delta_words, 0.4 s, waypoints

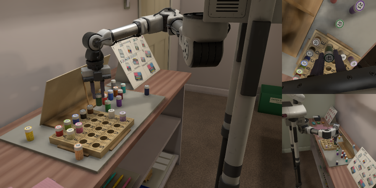R -183 397 921, 1 100 1, 94 -1 34, 25. Base. Camera 525, 0 39 92, 100 1 0

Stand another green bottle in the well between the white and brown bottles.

R right 5 down 39 near 8 tipaway 0 close 8 B500500500
